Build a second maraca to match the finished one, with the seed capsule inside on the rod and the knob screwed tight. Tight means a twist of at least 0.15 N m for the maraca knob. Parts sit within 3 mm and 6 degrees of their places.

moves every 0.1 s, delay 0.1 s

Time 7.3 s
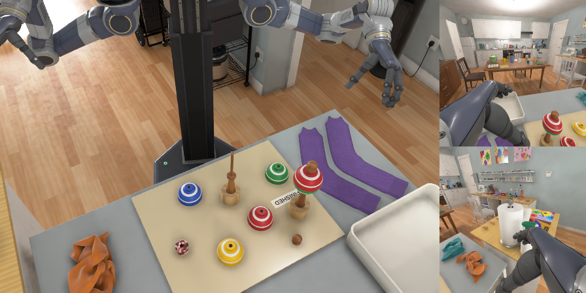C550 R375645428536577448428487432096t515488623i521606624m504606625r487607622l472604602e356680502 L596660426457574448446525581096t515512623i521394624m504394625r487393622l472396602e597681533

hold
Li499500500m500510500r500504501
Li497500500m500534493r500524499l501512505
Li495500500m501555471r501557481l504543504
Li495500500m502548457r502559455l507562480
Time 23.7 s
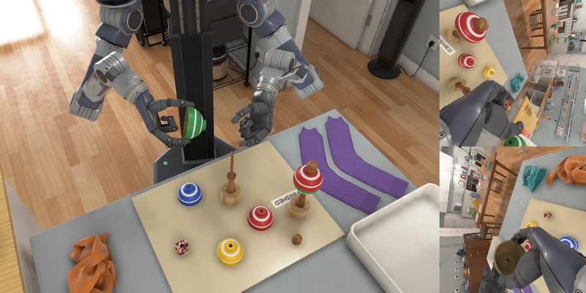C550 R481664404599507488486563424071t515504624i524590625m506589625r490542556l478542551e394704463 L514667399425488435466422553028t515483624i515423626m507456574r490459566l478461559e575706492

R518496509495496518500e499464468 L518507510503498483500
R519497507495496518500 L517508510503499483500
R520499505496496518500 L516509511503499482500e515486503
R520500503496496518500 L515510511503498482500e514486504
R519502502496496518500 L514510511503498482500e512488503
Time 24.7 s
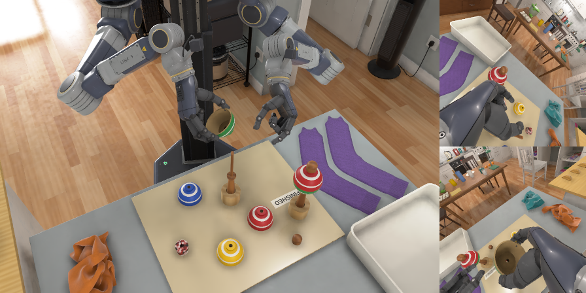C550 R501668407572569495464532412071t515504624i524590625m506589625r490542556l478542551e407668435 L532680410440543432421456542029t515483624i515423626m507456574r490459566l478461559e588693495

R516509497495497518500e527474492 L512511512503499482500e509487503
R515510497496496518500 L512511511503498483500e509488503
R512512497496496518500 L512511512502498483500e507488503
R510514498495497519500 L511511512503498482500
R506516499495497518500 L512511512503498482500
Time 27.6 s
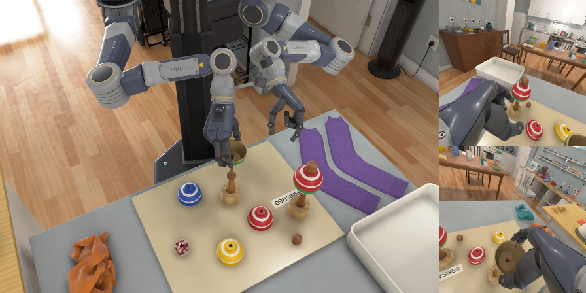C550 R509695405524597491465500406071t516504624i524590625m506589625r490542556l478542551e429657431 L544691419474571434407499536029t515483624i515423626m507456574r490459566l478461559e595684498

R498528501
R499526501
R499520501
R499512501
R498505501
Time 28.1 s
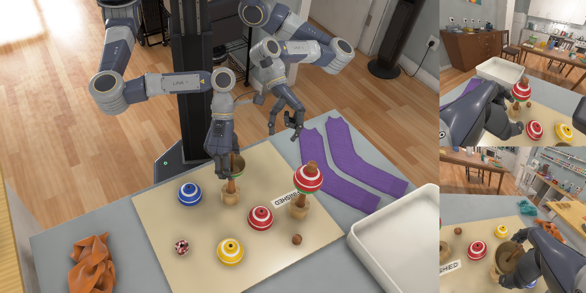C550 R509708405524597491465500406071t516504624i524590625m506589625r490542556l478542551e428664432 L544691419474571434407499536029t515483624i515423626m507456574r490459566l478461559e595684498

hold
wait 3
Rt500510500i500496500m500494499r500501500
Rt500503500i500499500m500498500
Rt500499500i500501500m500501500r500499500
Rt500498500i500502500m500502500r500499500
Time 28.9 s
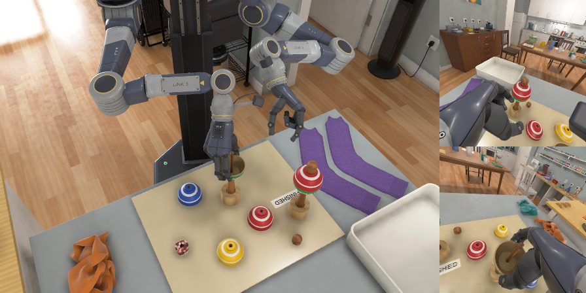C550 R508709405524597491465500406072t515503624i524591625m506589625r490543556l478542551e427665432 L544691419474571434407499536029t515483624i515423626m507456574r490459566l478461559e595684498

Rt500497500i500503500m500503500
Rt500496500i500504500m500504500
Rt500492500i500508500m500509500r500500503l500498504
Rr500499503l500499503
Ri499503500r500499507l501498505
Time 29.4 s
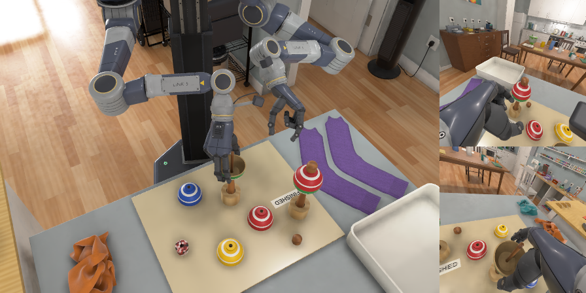C550 R508709405524597491465500406088t515496624i524599625m507597625r490542558l478541553e427665432 L544691419474571434407499536029t515483624i515423626m507456574r490459566l478461559e595684498

hold
R499498501l500500502
R497488502r500500502l500500502
R495478503r500500502
R494473503r500500502e498486498
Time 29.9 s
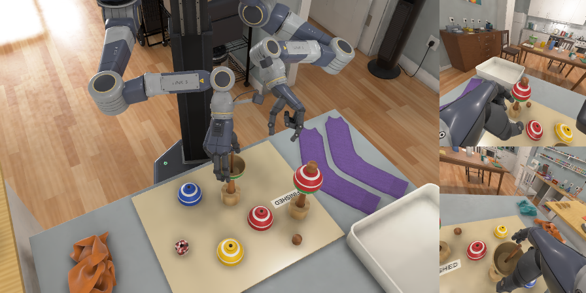C550 R508706405524597491465500406092t515493624i523600625m507600625r490540564l478540557e427665432 L544691419474571434407499536029t515483624i515423626m507456574r490459566l478461559e595684498

R494472502l500500502e498485498
R495472502e497485498
R495475503e499488499
R496484502l501500501e497492499
hold
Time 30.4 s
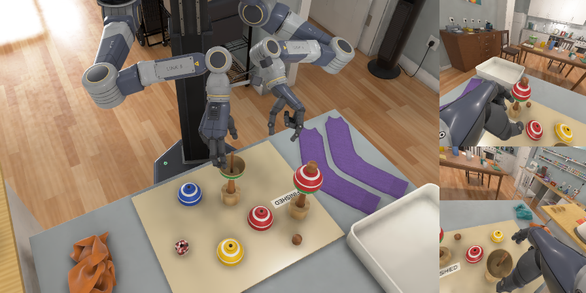C550 R506692406524597490465500406092t515493624i523600625m507600625r490541566l478539559e426657431 L544691419474571434407499536029t515483624i515423626m507456574r490459566l478461559e595683498

hold
hold
hold
Ri499501500m499494500
Rt500498500i497503500m498472493
Rt500496499i494504499m499450472
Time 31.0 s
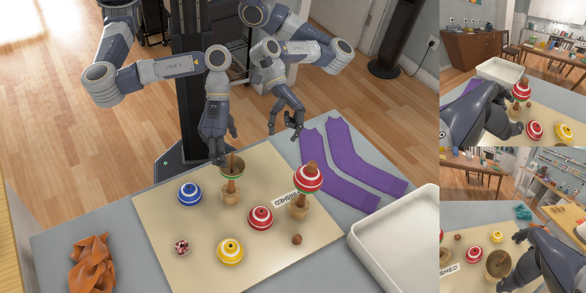C550 R505692406524597491465500406091t515493624i523601625m506596625r490541566l479539560e426656431 L544691419474571434407499536029t515483624i515423626m507456574r490459566l478461559e595684498

Rt500495499i493504499m500454457
Rm502475462
hold
Rm501498493
Rm500500495
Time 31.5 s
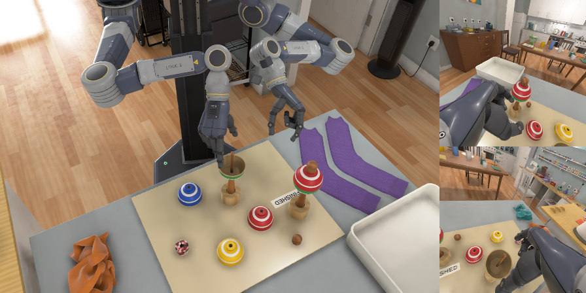C550 R505692406524597491465500406072t515488623i515606624m506544579r490541566l479539560e426656431 L544691419474571434407499536029t515483624i515423626m507456574r490459566l478461559e595684498

Rt500507502i500494502m500500496
R491502495t500515502i500483502
R480506488t500515501i500483501
R471511481t500510500i500489500
R466515476500500499500t500508499i500490499e464511505
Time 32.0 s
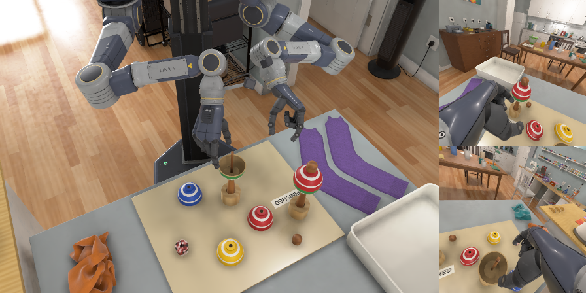C550 R500694402524597491465500406049t516503625i515588625m506544574r490541566l479539560e422657431 L545691419474571434407499536029t515483624i515423626m507456574r490459566l478461559e595684498

R465519473498503496500t500511500i500495500e464512507
R467522472495507492500i500495500
R470526471494508490500t500504500i500496500
R473528469494509490500t500502500
R476531469494509490500t499500500e480524514
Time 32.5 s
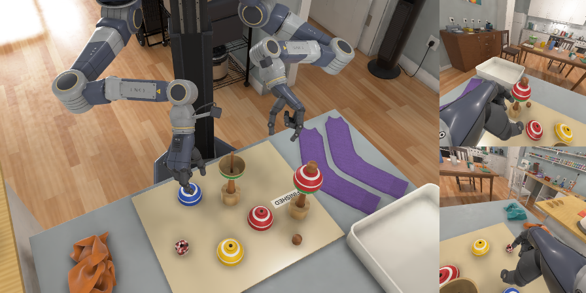C550 R483706386534592482456498410034t515513625i515580625m506544574r490541566l479539560e403667436 L544691419474571434407499536029t515483624i515423626m507456574r490459566l478461559e595684498

R479533470493509490500t500505500i500494500m500500498r500500499l500500499e484523514
R482535471493509490500t500500499i500499500m501500500r500499500l500499500
R484537472494509489500t500501499i500501500m500500501
R487538475494509490500t500499500m500500501r500500501e500527513
R490537478494508491500e505524511
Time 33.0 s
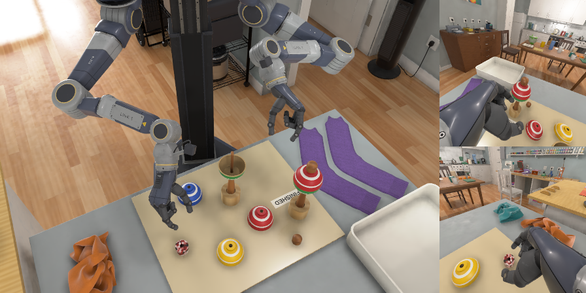C550 R473725369546582465441499419031t515515624i515578625m506543574r490540566l479538560e396681444 L544691419474571434407499536029t515483624i515423626m507456574r490459566l478461559e595684498

R495534485495507492500l500501500e508522509
R499529492496506493500e510520508
R500518497497504496500e507513505
R500506500
hold
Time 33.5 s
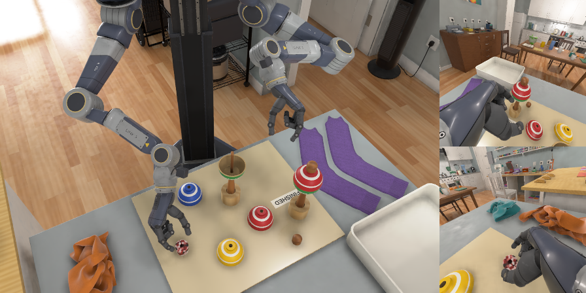C550 R472739363551573455433500425031t515515624i515578625m506544574r490540566l479539560e399692448 L544691419474571434407499536029t515483624i515423626m507456574r490459566l478461559e595684498

hold
R501507500
R502515498
R502515499
R501511500
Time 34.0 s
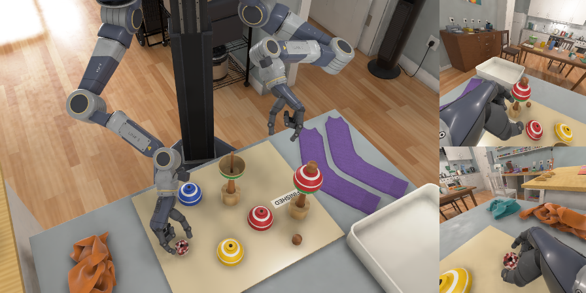C550 R473743362551573455433500425031t515515624i515578625m506544574r490540566l479539560e400693449 L544691419474571434407499536029t515483624i515423626m507456574r490459566l478461559e595684498

R500506501
hold
hold
Rt500505500i500496500
hold
Rt500505500i500496500
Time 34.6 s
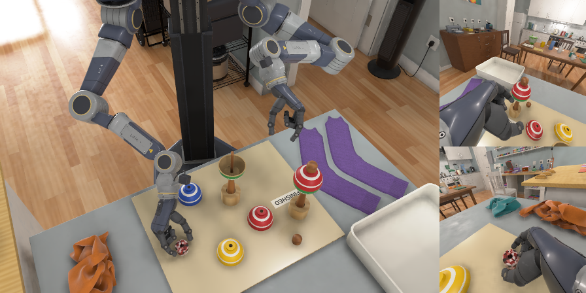C550 R473746362551573455433500426028t515517625i515576625m506544574r490540566l479539560e402695449 L544691419474571434407499536029t515483624i515423626m507456574r490459566l478461559e595684498

Rt500505500i500496500
Rt500504500i500496500
Rt500504500i500496500
Rt500504500i500496500
Rt500501500i499500500
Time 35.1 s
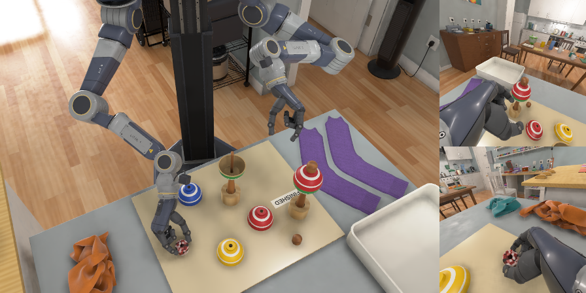C550 R473745362551573455433500426020t515523625i516571625m506543574r490540566l479539560e402695449 L544691419474571434407499536029t515483624i515423626m507456574r490459566l478461559e595684498

Rt500506499i500495499m500500499r500500499l500500499
Rt500510498i501490498m500500497r500500497l500500497
Rt501513497i502487497l501500497
Rm500500497r500500497
Rt501513497i501487497m500500497r500500497l501501498
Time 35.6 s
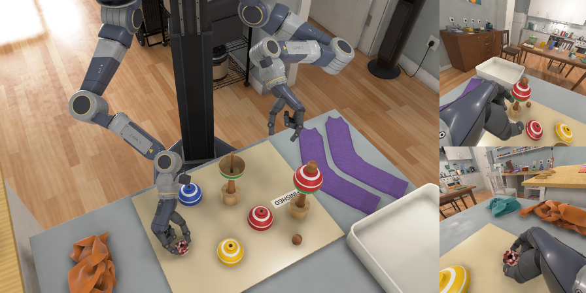C550 R473745362551573455433500426018t515524624i516570625m506544572r490540564l479539557e402695449 L544691419474571434407499536029t515483624i515423626m507456574r490459566l478461559e595684498

Rt501513497m500500497l500500498
Rm500500497r500500497l500500498
Rm500500497r500500497l500500498
R499495501
R499490501m500500497r500501497l500501498e498494497
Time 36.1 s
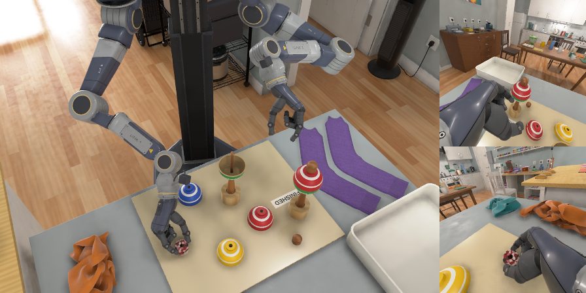C550 R473745362551573455433500425017t515525624i515570625m506544567r491540559l479540554e402695449 L544691419474571434407499536029t515483624i515423626m507456574r490459566l478461559e595684498

R500480501e496490495
R501471503e495489494
R506463509m500501498r499501499l500501499e495489494
R511459515e498488493
R516457521e502487492
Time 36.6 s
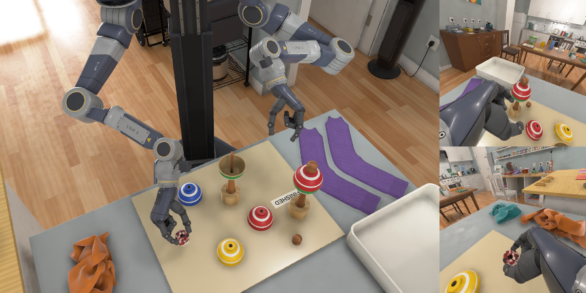C550 R475731364551573455433500426018t515525624i515570625m506544563r490541557l478541552e399690447 L544691419474571434407499536029t515483624i515423626m507456574r490459566l478461559e595684498

R519457523t500513497r500501499l500500499e505486490
R519458524e509487489
R520459525e511487489
R520459525500497500500e510485489
R520459525500495500500e509484489
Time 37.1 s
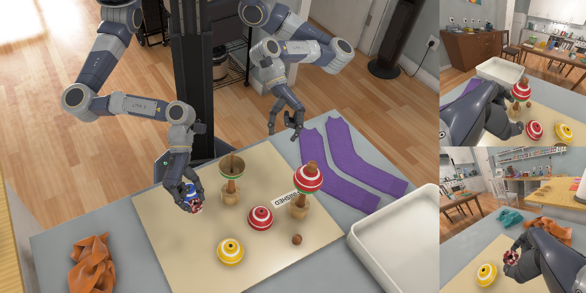C550 R485708377551573455434500425018t515525624i515570625m506545563r490542556l478542551e402683442 L544691419474571434407499536029t515483624i515423626m507456574r490459566l478461559e595684498

R519459525500492500500e508483490
R519459525499491500500e507482491
R520460526499490500500e509481491
R521462527500491500500e512482491
R523468530500494500500e520484491
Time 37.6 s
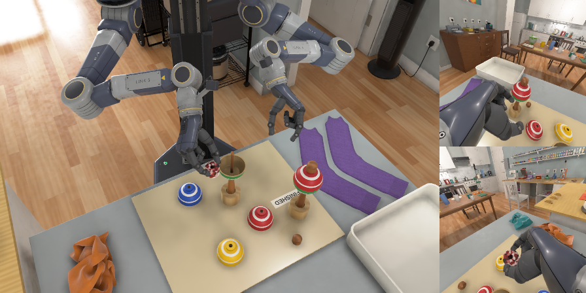C550 R496686390557573462446499416018t515525624i515570625m506545563r490542556l478542551e407673436 L544691419474571434407499536029t515483624i515423626m507456574r490459566l478461559e595684498

R524476532e527486491
R522492529e526494494
R517507524e521502498
R509516515e510508501
R503518506e500510502
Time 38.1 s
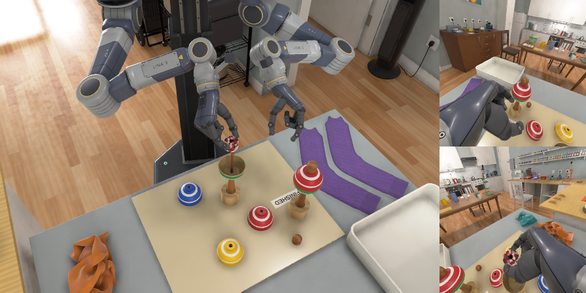C550 R508681405558573465449499414018t515525624i515570625m506545563r490542556l478542551e419668433 L545691419474571434407499536029t515483624i515423626m507456574r490459566l478461559e595684498

R499512501
hold
R499500501
hold
hold
R499502501501500500500
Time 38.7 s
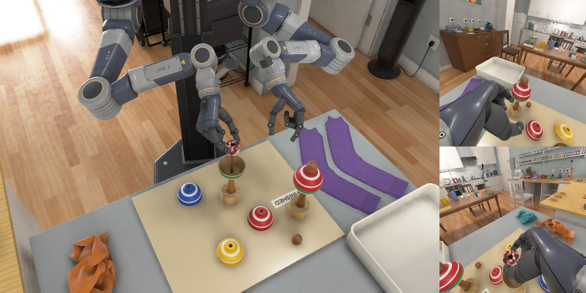C550 R508686405558573465449499414018t515525624i515570625m506545563r490542556l478542551e419671433 L544691419474571434407499536029t515483624i515423626m507456574r490459566l478461559e595684498

R500504501502500500500
R500506501
R499507501
R499509501
R499513501
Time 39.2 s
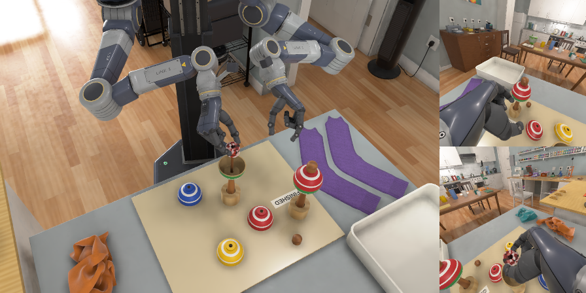C550 R508688405558574466449501414018t515525624i515570625m506545563r490542556l478542551e419673434 L544691419474571434407499536029t515483624i515423626m507456574r490459566l478461559e595684498

R499520501
R499526501e495513505
R498529501e494512505
R498529501e494512505
R499523501e496511505
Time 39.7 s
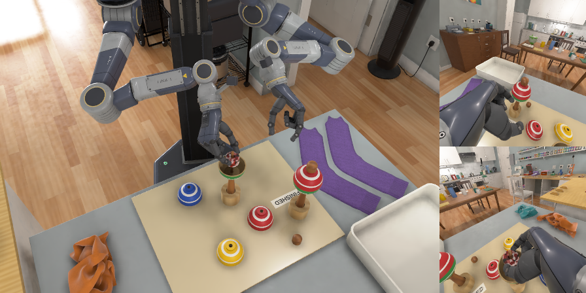C550 R508700405558574466449501414018t515525624i515570625m506545563r490542556l478542551e417678436 L544691419474571434407499536029t515483624i515423626m507456574r490459566l478461559e595684498

R499515501e497506503
R499507501
hold
hold
hold
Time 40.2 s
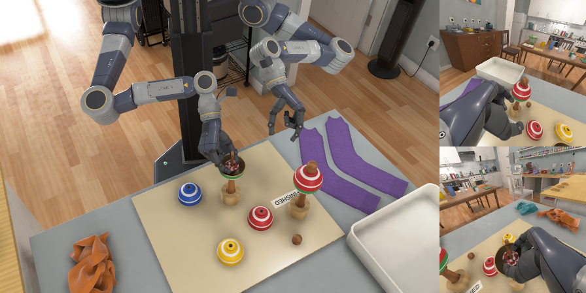C550 R508708405558574466449501414018t515525624i515570625m506545563r490542556l478542551e416681437 L544691419474571434407499536029t515483624i515423626m507456574r490459566l478461559e595684498

Rt500507499i501494499
Rt501500500i500499500
Rt500498500i500501500
Rt500497500i500503500
Rt500497500i500504500
hold
Rt500497500i500501500m500499502r500499502l500499501
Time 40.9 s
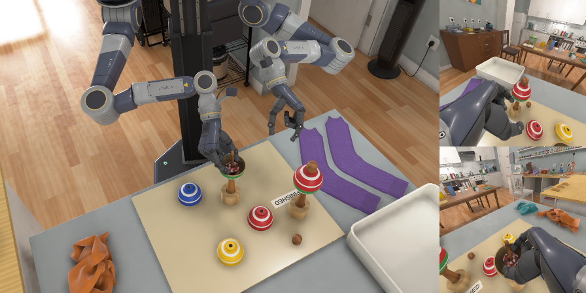C550 R508708405558574466449501414023t515521625i515573625m506545563r490542556l478542551e416681437 L544691419474571434407499536029t515483624i515423626m507456574r490459566l478461559e595684498

Rt500496500
Rm500500502l500500501
Rt500496500
R496494503 L496501494t500497500i500502500
R491482506t499496500i500502500 L492503483t501492499i501507499m500500499r500500499l501499499e496497482
R480475507t500499500i500501500l501499501 L486503472t500497500i500502500m499500500r500501500l501500500e491495470
R467476506t500501500m500499504r500500502l501498503 L478501466500501499500t500494499i500506499m500500499r500500499e485495461
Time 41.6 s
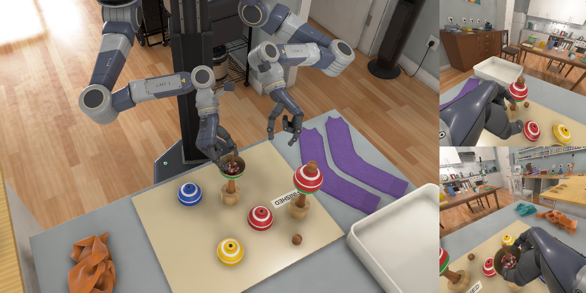C550 R506703407558574466449501414028t515517624i515574625m506544565r490541558l478541552e415680437 L542692414474571434407499536022t515479624i516427625m506456574r490459566l479461559e594683494

R456480504500503499500t500502500m500500506l500499502 L471503465500502499500t500501500i499499500m500500501r500500501l500500501e481496460
R451486502499507499500m500500506r500499506l500500502 L469508465500503500500e480498465
R450491501499509499500t500499500i500502500m500500505l501500505 L476519469499504500500t500503501e484504479
R450494501499510499500r500499505 L489533475499504500500e491511496
R450495500499511500500m500500502r500500502 L501543482500504500500e498515509
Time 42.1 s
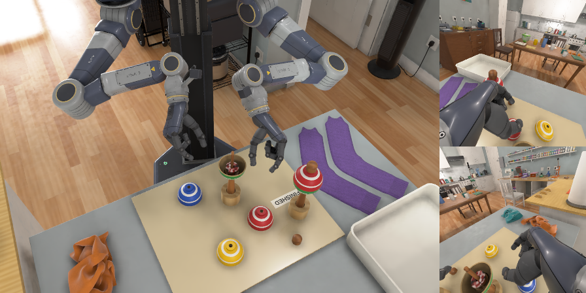C550 R481695407556572459440501420027t515518624i515575625m506544573r490540564l479539557e398679442 L529699395471571436409500541023t515479624i515427625m506456574r490460567l479461560e584682476

R450496499500511500500r500500501 L509547488500504500500e502516517
R449497499500510500500r500500501 L511548492500504500500e502516519
R449497499499510499500 L509546494500504500500e501515517
R450497498499510499500 L505541496500504500500e498513512
R453497498499510500500 L502534497e496511507
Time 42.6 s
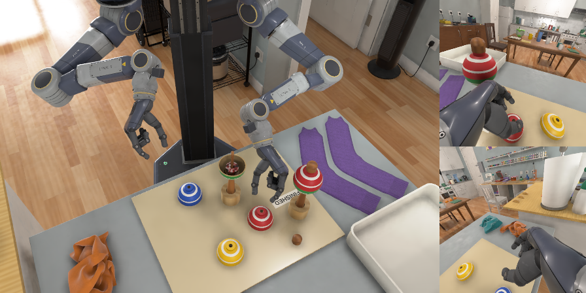C550 R453693407548571448426501433028t515517624i515576625m506544574r490540566l479539559e378680455 L532724388467571439412500548023t515480624i515427625m506456574r490460567l479461560e584690483

R459496499499508500500 L500523498500501499500e496507503
R466496500500507500500 L500510500e498503500
R476497501500505500500 L500502501500500500500
R490499501
hold
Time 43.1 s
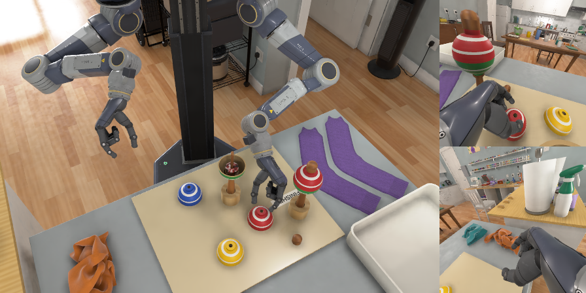C550 R435691406541571442418501443028t515517624i515576625m506544574r490540566l479539559e366680470 L532732387466572439413500549023t515480624i515427625m506456574r490460567l479461560e583693485

hold
R500499501
hold
hold
L501499502
R500499501
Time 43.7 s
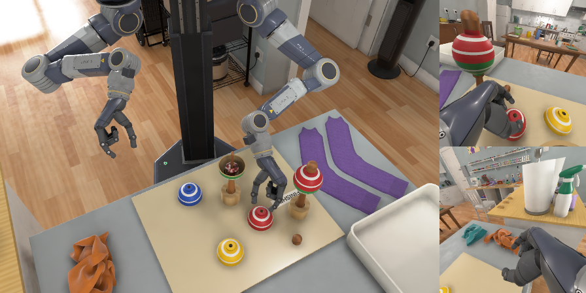C550 R435691406541571442418500443028t515517624i515576625m506544574r490540566l479539559e366680471 L532732387466572439413500549023t515480624i515427625m506456574r490460567l479461560e583693485

L501499501
hold
hold
L499508499
L498516497
L498517498499501501500
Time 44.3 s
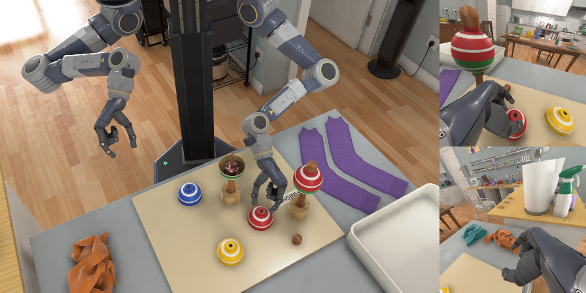C550 R435691406541571442418500443028t515517624i515576625m506544574r490540566l479539559e366680471 L532735387466572439413500549023t515480624i515427625m506456574r490460567l479461560e582694485

L499514500e497504501
hold
L500502501
hold
Lt500494500i500504500
L500499501
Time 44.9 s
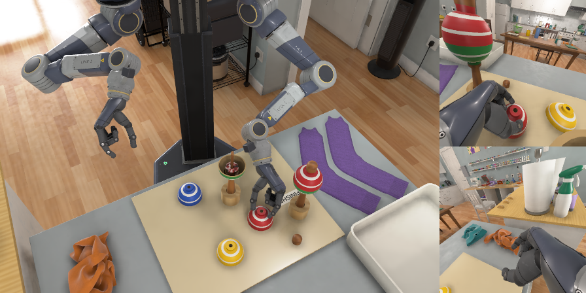C550 R435691406541571442418500443028t515517624i515576625m506544574r490540566l479539559e366680471 L532740386465571439413500550023t515480624i515427625m506456574r490460567l479461560e581696486

Lt500494500i500504500
Lt500495500i500504500
Lt500496500i500504500
Lt500496500i500504500
Lt500498499i500502499r500500499
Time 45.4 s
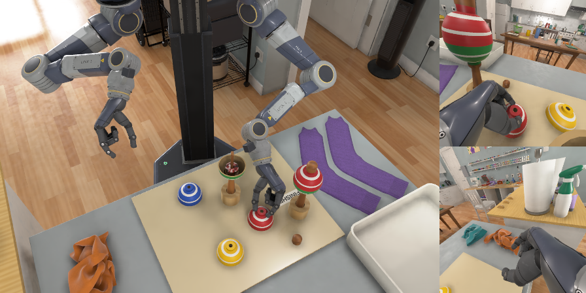C550 R435691406541571442418500443028t515517624i515576625m506544574r490540566l479539559e366680471 L532740386465571439413500550013t515472625i515432625m506456574r490460567l479461560e581696486

Lt501494498i501506498m500500498r500500497l500500498
Lm500500497
L500499501m500500497r500500497l501500497
Lt500494499m500500497r500500497
Lt500496499i500504500m500500497r500500497l501499497
Lm500500497r500500497
